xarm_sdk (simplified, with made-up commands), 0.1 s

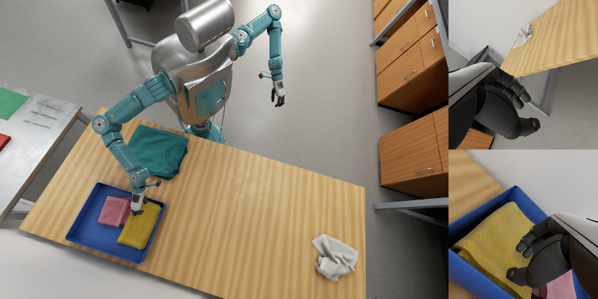R 337 -633 865, 8 -12 -99, 54 -83 15, 29, tips 15 25 125, 21 69 125, 4 69 126. L 354 333 991, 17 -5 -98, -95 26 -17, 29, tips 15 -25 124, 21 -69 125, 4 -69 125. Base. Camera 613 -398 1887, -23 29 -93, 65 76 7
right.set_servo_cartesian([336.8, -633.2, 864.7, 171.4, -0.1, 33.2])
right.set_gripper_position(257)
right.move_thumb(15.0, 24.8, 124.5)
right.move_index(20.9, 68.7, 125.4)
right.move_middle(4.2, 68.9, 125.6)
left.set_servo_cartesian([353.5, 333.3, 991.5, -170.0, 0.0, -105.2])
left.set_gripper_position(255)
left.move_thumb(15.2, -25.0, 124.3)
left.move_index(21.4, -69.1, 125.1)
left.move_middle(3.9, -68.5, 125.2)
base.move(0.0, 0.0, 0.0)

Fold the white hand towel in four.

right.set_servo_cartesian([332.7, -627.3, 880.6, 174.2, 0.3, 33.2])
right.set_gripper_position(255)
right.move_thumb(15.4, 24.7, 124.2)
right.move_index(20.9, 68.9, 124.7)
left.set_gripper_position(260)
left.move_thumb(15.3, -24.8, 124.3)
